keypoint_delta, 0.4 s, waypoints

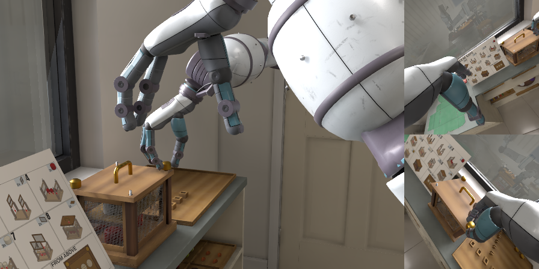R -91 352 1219, 4 100 -1, -99 4 -10, 17, tips 21 37 153, 34 74 155, 9 75 154. L -26 133 665, 0 100 -1, 94 0 -33, 119, tips 21 14 152, 30 -130 154, 6 -130 154. Base. Camera 543, 0 23 97, 100 0 0

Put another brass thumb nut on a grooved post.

R501502500478500479518499514t503509498i498492499m500497500 L500501499 B500500500
